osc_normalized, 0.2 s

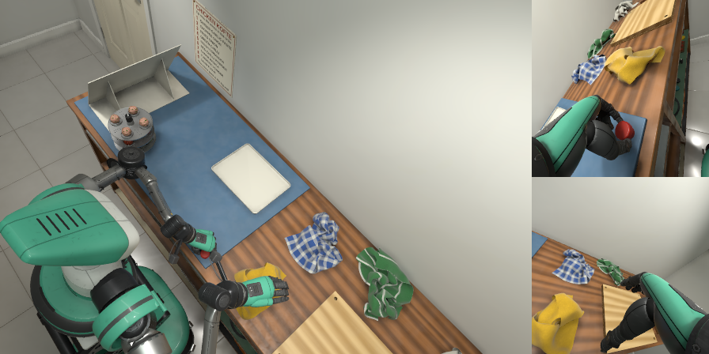R 378 -387 304, 21 -11 -97, 88 -41 24, 96, tips 15 -12 123, 21 106 124, 4 106 125, -13 107 122, -28 104 102. L 365 -120 43, 0 0 -100, -71 70 0, 18, tips 15 -23 125, 15 -70 126, 6 -43 74, -10 -40 66, -22 -39 60. Base. Camera 116 -484 1354, 42 31 -85, 74 -66 13

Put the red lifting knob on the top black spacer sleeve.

[0.000, 0.000, 0.000, 0.000, 0.000, 0.000, -1.00, 0.000, 0.000, 0.000, 0.000, 0.000, 0.000, 0.000, 0.000, 0.000, 0.000, 0.000, 0.000, 0.000, 0.000, 0.000, 0.000, 0.000, 0.018, 0.000, 0.000, 0.000, 0.96, 0.003, -0.055, -0.016, 0.009, 0.051, -0.016, 0.000, 0.000, -0.010, 0.000, 0.001, -0.014, 0.003, -0.003, -0.009, 0.000, 0.000, 0.000]
